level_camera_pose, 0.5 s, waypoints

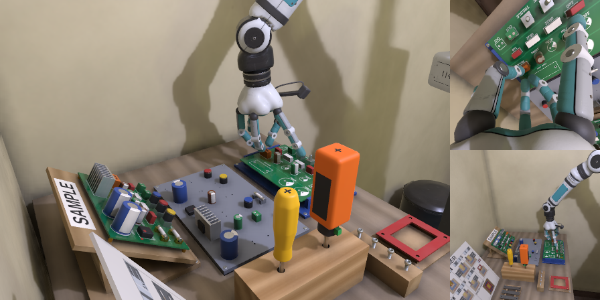R 82 364 745, 11 99 1, -85 10 -53, 12, tips 0 -14 145, 95 -31 143, 8 11 145, -8 11 144, -94 -30 143. Base. Camera 420, -1 45 89, 100 3 0
R521591436511599501415510447012t500500500i500500500m500500500r500500500l500500500 B500500500

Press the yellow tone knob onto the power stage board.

R504593415501600500415501447026t500493501i513495490m504505501r496505502l482494487
